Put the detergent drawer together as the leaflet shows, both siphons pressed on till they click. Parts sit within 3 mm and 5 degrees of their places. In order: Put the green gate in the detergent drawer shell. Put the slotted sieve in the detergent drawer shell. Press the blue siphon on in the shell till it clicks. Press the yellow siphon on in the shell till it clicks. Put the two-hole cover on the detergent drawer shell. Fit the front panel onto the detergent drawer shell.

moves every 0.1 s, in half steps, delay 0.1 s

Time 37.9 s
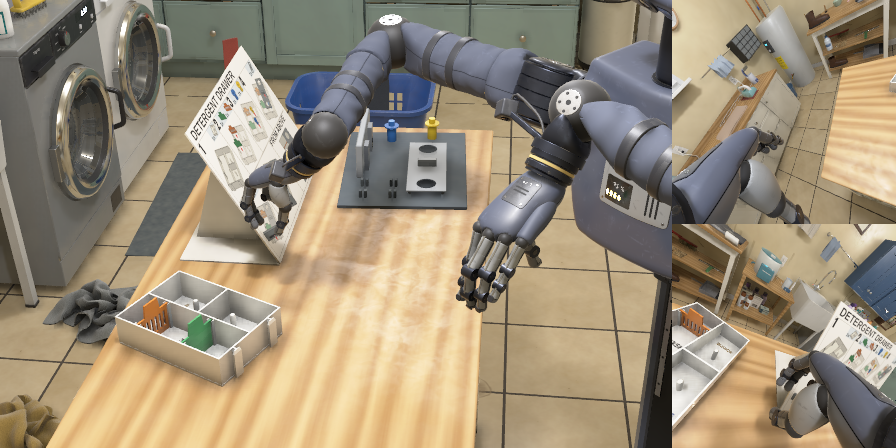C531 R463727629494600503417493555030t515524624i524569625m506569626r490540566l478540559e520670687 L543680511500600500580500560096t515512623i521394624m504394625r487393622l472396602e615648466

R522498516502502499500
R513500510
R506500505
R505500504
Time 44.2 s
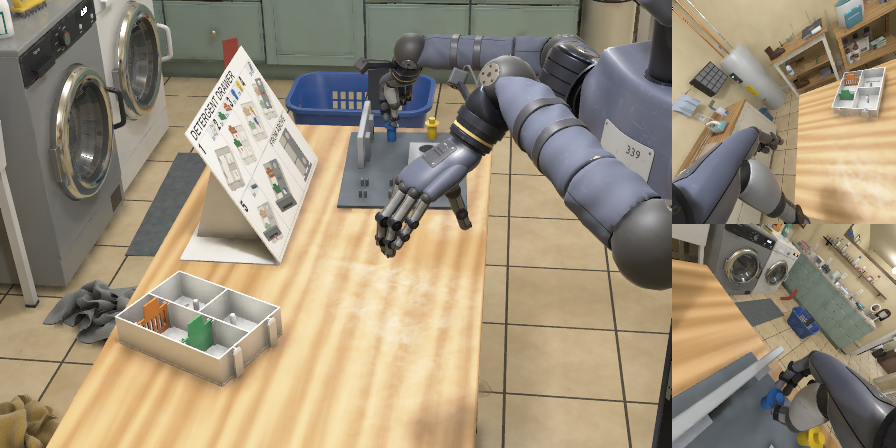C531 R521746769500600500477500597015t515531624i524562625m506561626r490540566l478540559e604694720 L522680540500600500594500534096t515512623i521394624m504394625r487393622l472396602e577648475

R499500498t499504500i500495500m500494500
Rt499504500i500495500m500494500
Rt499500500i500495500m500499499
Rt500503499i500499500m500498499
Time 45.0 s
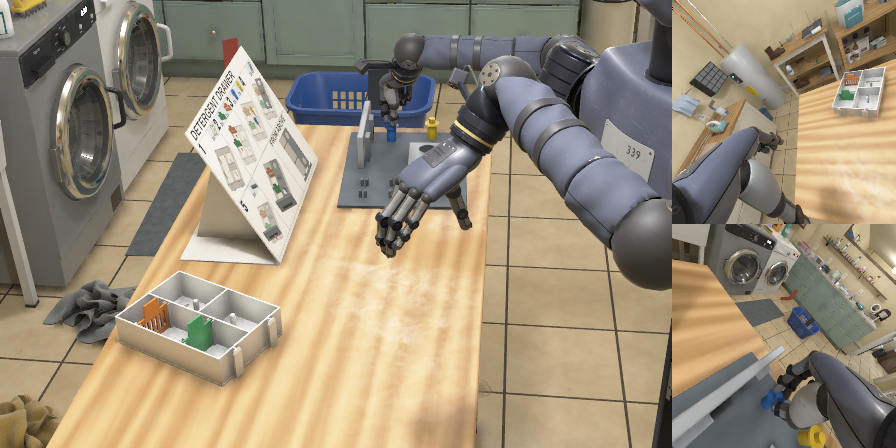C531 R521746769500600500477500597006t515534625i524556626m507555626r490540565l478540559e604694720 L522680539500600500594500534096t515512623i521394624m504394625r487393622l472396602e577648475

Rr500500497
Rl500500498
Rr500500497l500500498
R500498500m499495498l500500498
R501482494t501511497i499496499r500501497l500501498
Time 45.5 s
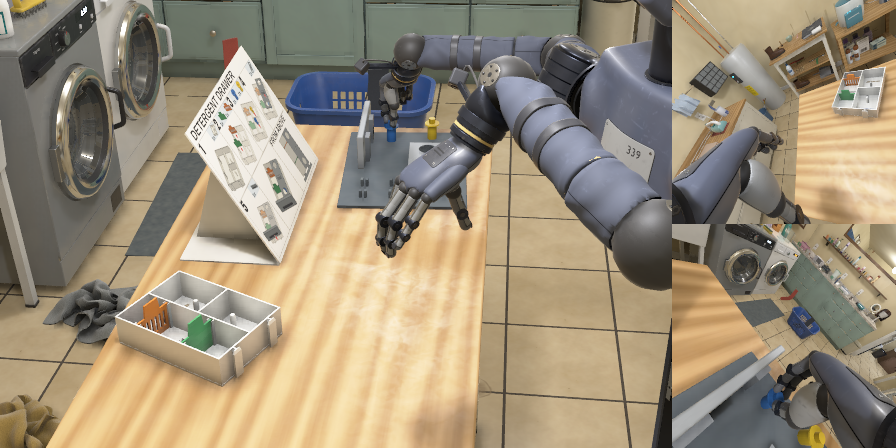C531 R521746769500600500477500597006t515535625i524556625m507555626r490540560l479540555e604694720 L522680539500600500594500534096t515512623i521394624m504394625r487393622l472396602e577648475

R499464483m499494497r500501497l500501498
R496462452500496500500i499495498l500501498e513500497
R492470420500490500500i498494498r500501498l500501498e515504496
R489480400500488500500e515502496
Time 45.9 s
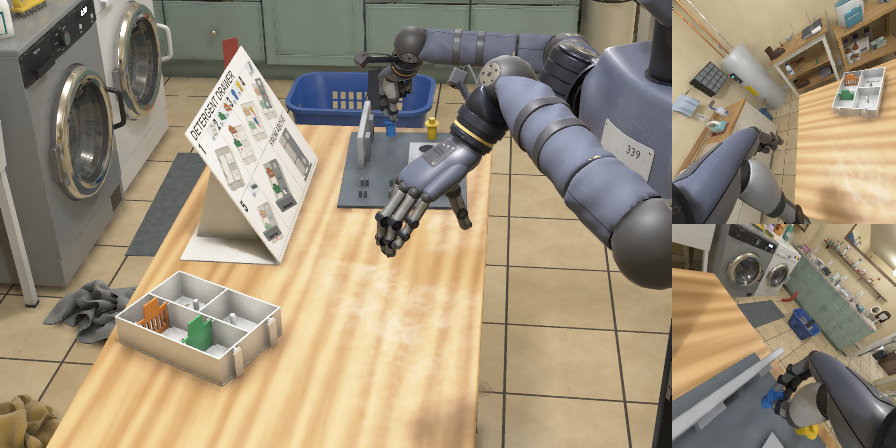C531 R520739762500600500475500597005t516536625i524557626m506554625r490541557l478541552e605693720 L522680540500600500594500534096t515512623i521394624m504394625r487393622l472396602e577648475

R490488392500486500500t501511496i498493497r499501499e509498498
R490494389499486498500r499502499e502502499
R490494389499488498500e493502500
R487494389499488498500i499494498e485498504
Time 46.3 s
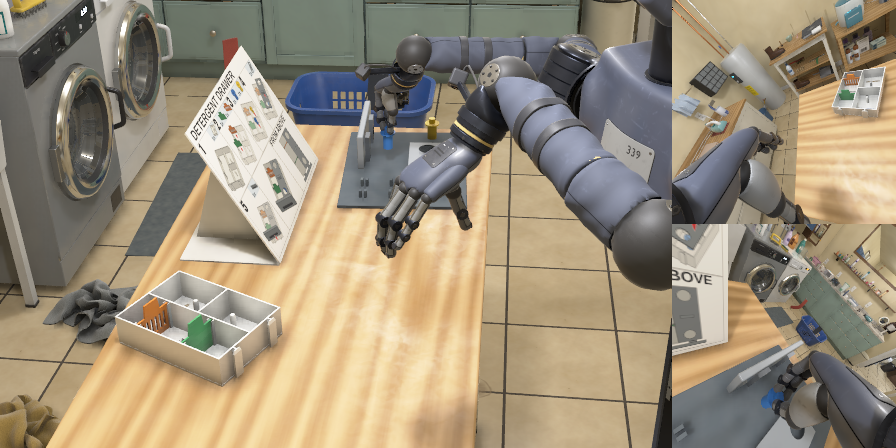C531 R518737739500600500466500594005t516535624i523557625m506554625r490543556l478542551e608694719 L522680540500600500594500534096t515512623i521394624m504394625r487393622l472396602e577648475

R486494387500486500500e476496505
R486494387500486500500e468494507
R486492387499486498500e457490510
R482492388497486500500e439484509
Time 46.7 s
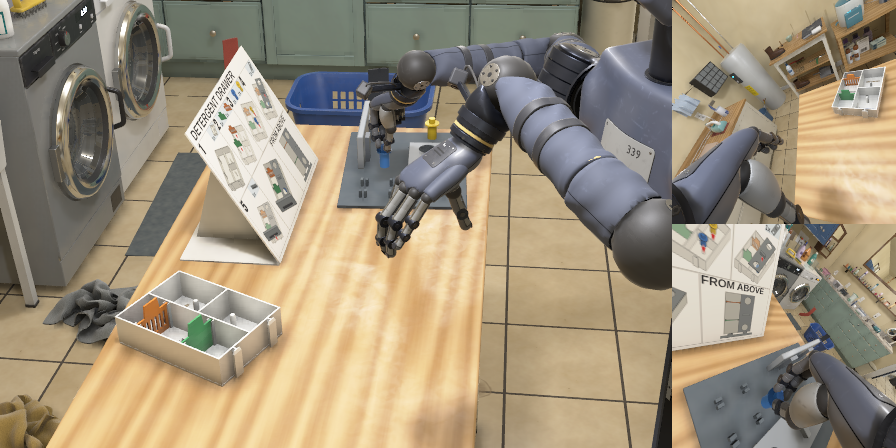C531 R515735716500600501457499590005t516536624i524557625m506554625r490543556l478542551e603693720 L522680540500600500594500534096t515512623i521394624m504394625r487393622l472396602e577648475

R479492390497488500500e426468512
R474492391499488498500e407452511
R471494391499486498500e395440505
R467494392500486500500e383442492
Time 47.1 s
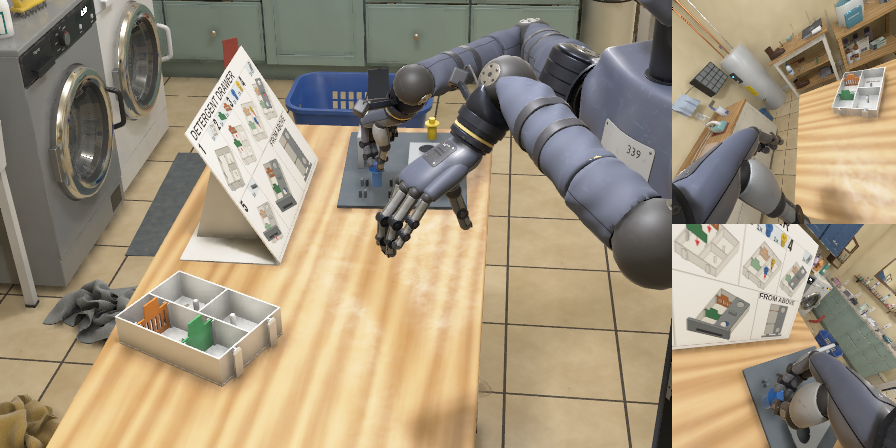C531 R510734692500600501449500586005t516536624i524557625m506554625r490543556l478542551e587686723 L522680540500600500594500534096t515512623i521394624m504394625r487393622l472396602e577648475

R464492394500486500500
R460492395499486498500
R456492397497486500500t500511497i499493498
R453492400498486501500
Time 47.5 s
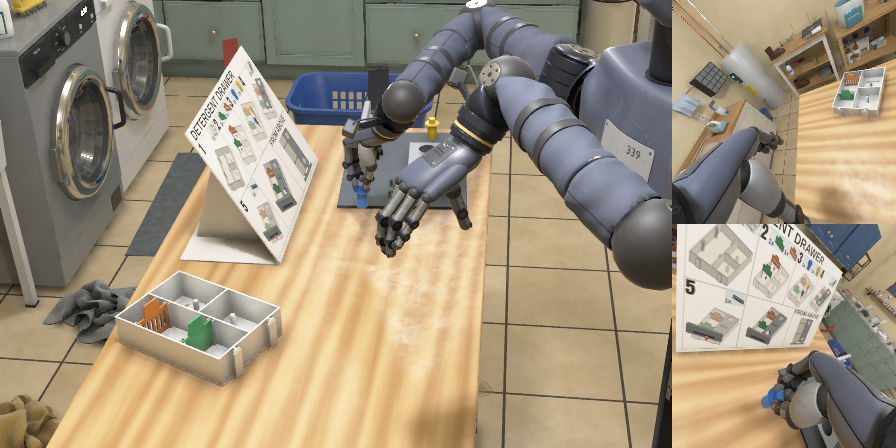C531 R501732669500600501440500580005t516536624i524557625m506554625r490543556l478542551e561675719 L522680540500600500594500534096t515512623i521394624m504394625r487393622l472396602e577648475

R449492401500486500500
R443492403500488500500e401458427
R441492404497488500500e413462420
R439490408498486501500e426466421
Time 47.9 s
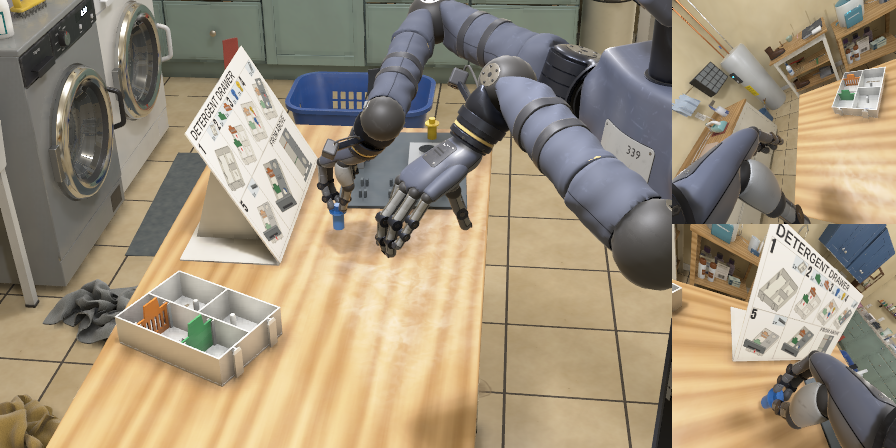C531 R490731649500600501433500574005t515535624i524556625m506554625r490543556l478542551e538665705 L522680540500600500594500534096t515512623i521394624m504394625r487393622l472396602e577648475

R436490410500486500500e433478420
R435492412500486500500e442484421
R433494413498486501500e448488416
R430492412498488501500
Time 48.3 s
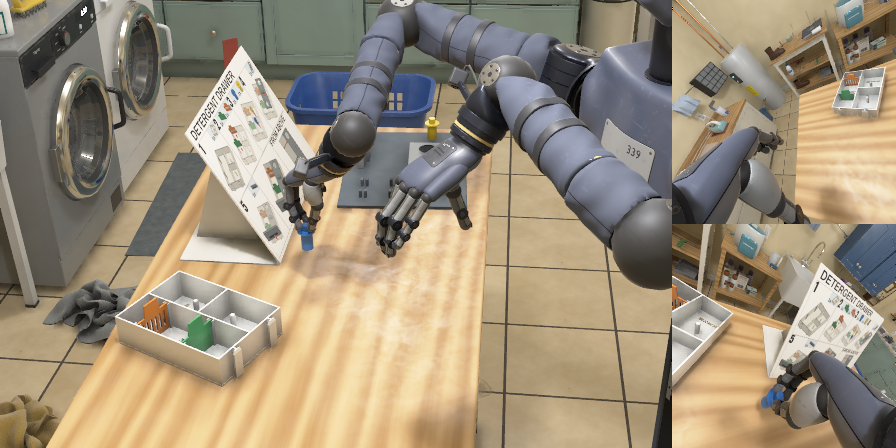C531 R476729629500600500426500567005t515535624i524556625m506554625r490543556l478542551e523660687 L522680540500600500594500534096t515512623i521394624m504394625r487393622l472396602e577647475

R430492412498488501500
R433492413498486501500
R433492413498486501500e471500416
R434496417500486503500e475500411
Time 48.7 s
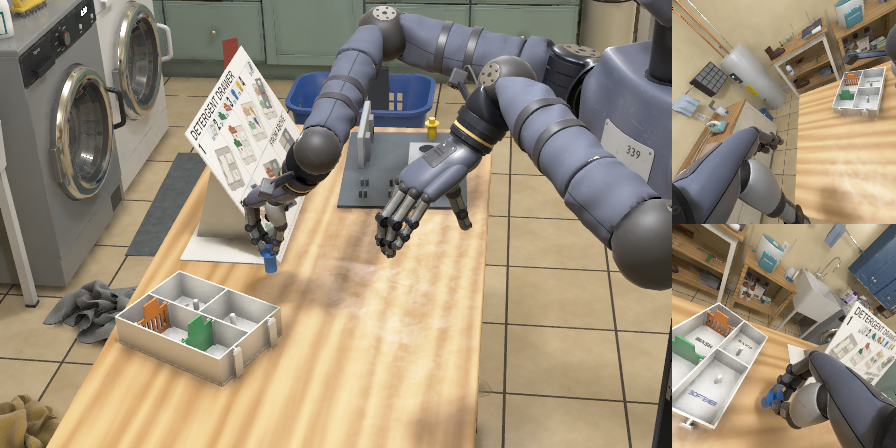C531 R461728610501600500420501559005t515535624i524556625m506554625r490543556l478542551e514659670 L522680539500600500594500534096t515512623i521394624m504394625r487393622l472396602e577648475

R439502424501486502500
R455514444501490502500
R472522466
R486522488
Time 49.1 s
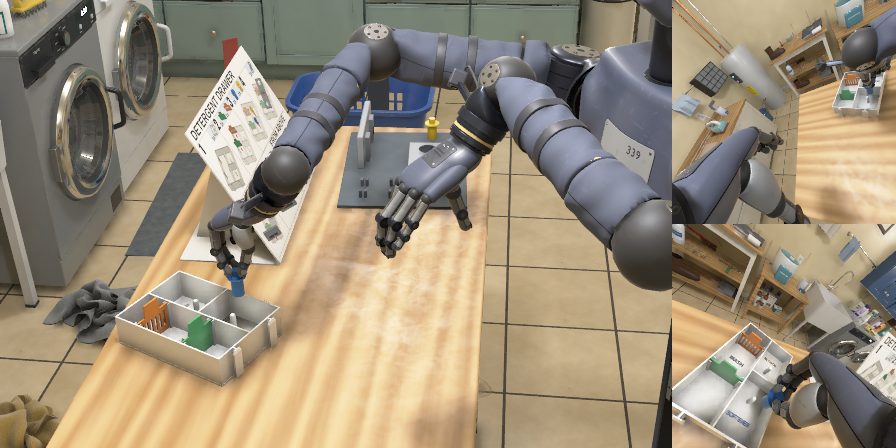C531 R449729596501600501415500553005t515535624i524556625m506554625r490543556l478542551e509661652 L522680539500600500594500534096t515512623i521394624m504394625r487393622l472396602e577648475

R496516501498500501500t501510497m500497499
R500510503t500508497i498495498m500498499
R501506502
hold
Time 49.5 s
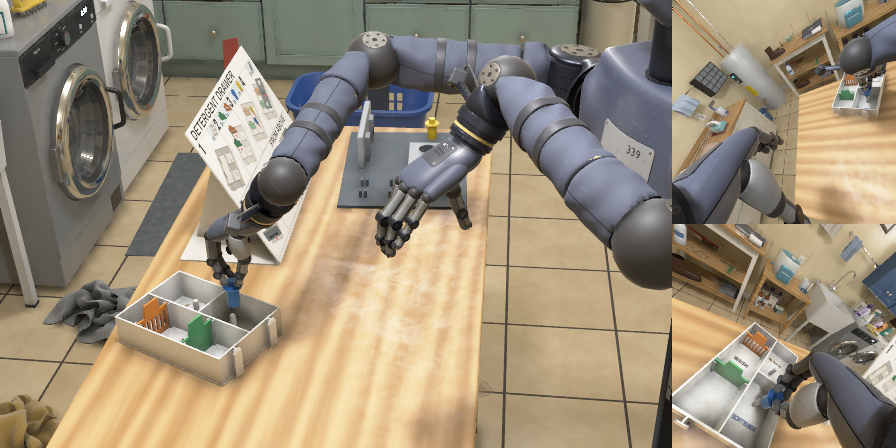C531 R448733595500600500415500553005t515535624i524556625m506554626r490543556l478542551e509663650 L522680540500600500594500534096t515512623i521394624m504394625r487393622l472396602e577648475

Rt501508498
hold
hold
hold
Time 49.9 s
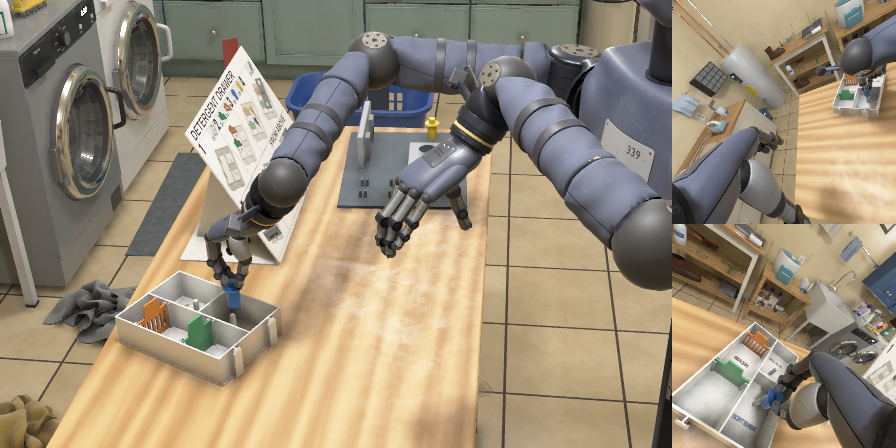C531 R448733595500600500415500553005t514535624i523556625m506554625r490543556l478542551e509663650 L522680540500600500594500534096t515512623i521394624m504394625r487393622l472396602e577648475

hold
R494500499
R492502499501500502500
R494508499
R497512500
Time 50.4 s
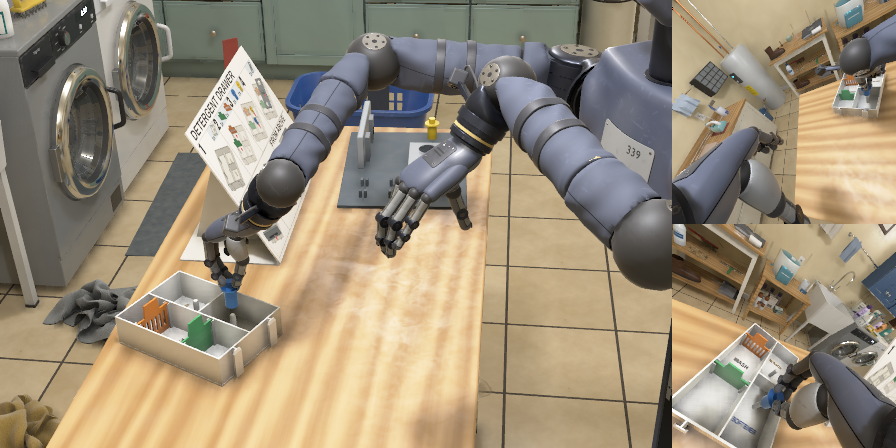C531 R447733595499600500415499553005t514535624i523556625m506554625r490543556l478542551e508664650 L522680539500600500594500534096t515512623i521394624m504394625r487393622l472396602e577648475

R500512500
R501510502
R501510502
R500512500
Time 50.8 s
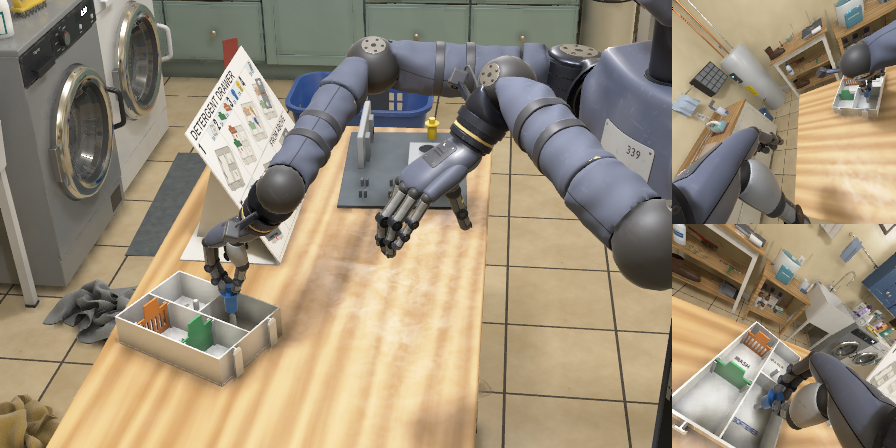C531 R447736595499600501415499553005t514535624i523556625m506554625r490543556l478542551e508665649 L522680539500600500594500534096t515512623i521394624m504394625r487393622l472396602e577648475

R500512500
R500512500
R500510500
R500510500t502509498
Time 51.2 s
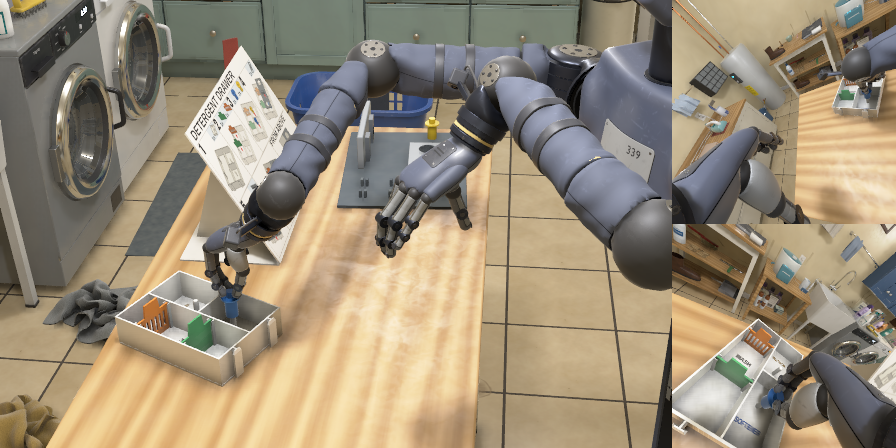C531 R447738595499600501415499553005t514535624i523556625m506554625r490543556l478542551e508667649 L522680539500600500594500534096t515512623i521394624m504394625r487393622l472396602e577648475

R500512500
R500512500
R500510500
R500510500
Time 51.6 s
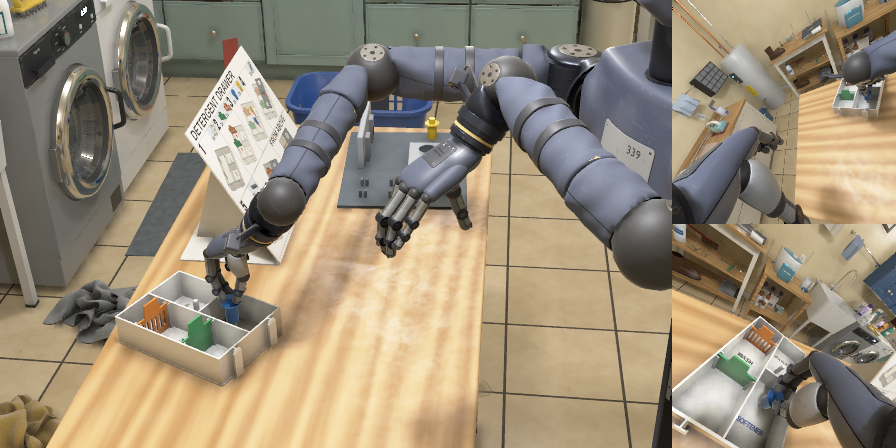C531 R447741595499600501415499553005t515535625i524557625m506554625r490543556l478542551e508668648 L522680539500600500594500534096t515512623i521394624m504394625r487393622l472396602e577648475

R500512500e500500497
R501512502
R500512500
R500512500
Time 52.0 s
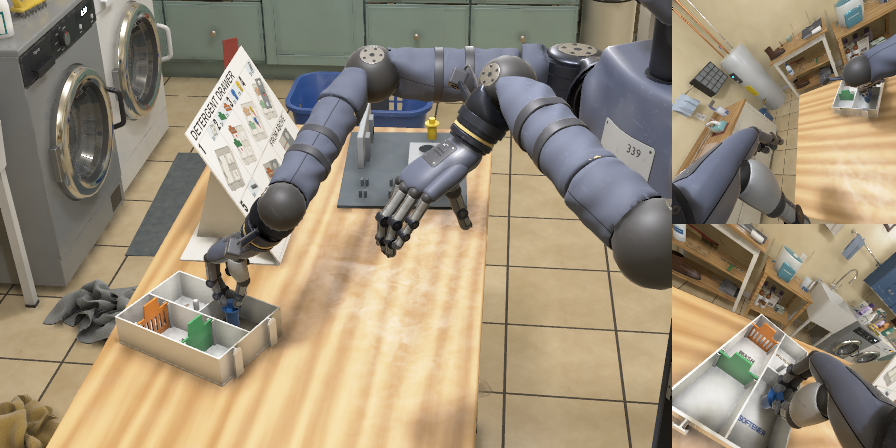C531 R447743595499600501415499553005t515535625i524557625m506554626r490543556l478542551e508668648 L522680539500600500594500534096t515512623i521394624m504394625r487393622l472396602e577647475

R500512500
R500512500
R500510500
R500510500
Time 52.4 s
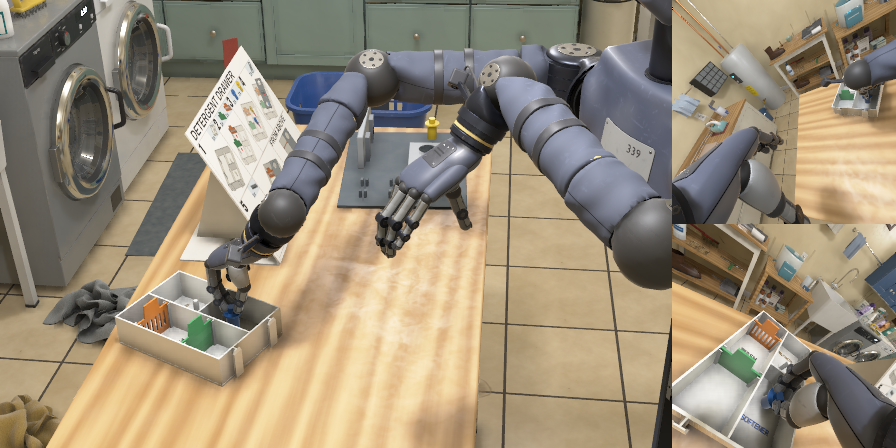C531 R447746595499600501415499553005t515535625i524557625m506554625r490543556l478542551e508670647 L522680539500600500594500534096t515512623i521394624m504394625r487393622l472396602e577647475

R501512502
R501518502t502510497i499493498m500496499
R498522501t503511496i499492497
R498526501t503512496
